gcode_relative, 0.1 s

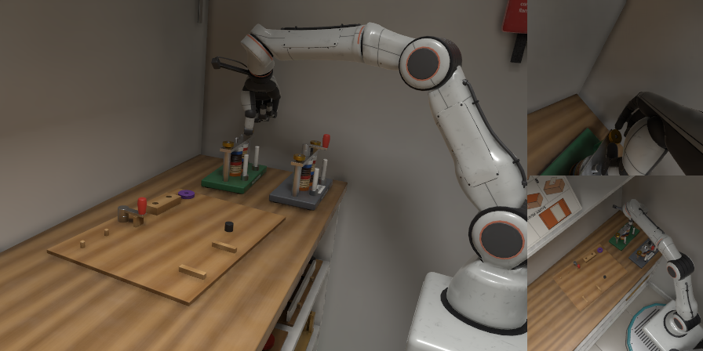R 742 -224 977, 0 -1 -100, 39 -92 1, 18, tips 24 38 155, 24 93 156, 9 61 100, -13 57 86, -31 57 77. Base. Camera 168 930 1276, 39 -87 -31, -90 -43 9

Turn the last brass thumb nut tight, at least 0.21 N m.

G91 G1 X0.5 Y-0.4 Z-0.2 A0.2 B0.0 C7.1 S17.5
M100 (ring) -0.1 -0.2 1.0
